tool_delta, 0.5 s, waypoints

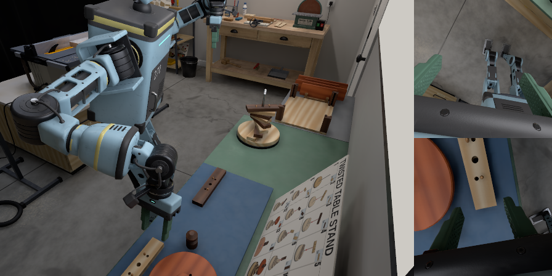R -123 606 433, -13 97 -22, -87 0 49, 57. L 49 336 1300, 1 100 0, -13 0 -99, 110. Base. Camera 687, 2 57 82, 100 -3 0

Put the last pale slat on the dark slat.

R486500552500500500500 L500500500 B500500500
